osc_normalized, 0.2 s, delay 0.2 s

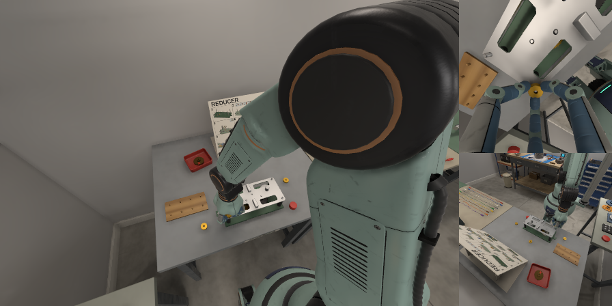R 294 159 88, 0 0 -100, -95 -32 0, 20, tips 0 -18 147, 16 9 146, -16 8 147. Base. Camera 46 197 715, 65 -11 -76, -17 -99 0

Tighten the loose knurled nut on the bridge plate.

[0.005, -0.001, 0.005, -0.013, 0.001, -0.717, 0.93, 0.000, -0.003, 0.001, -0.004, 0.004, -0.001, -0.004, -0.008, 0.001, 0.000, 0.000, 0.000]
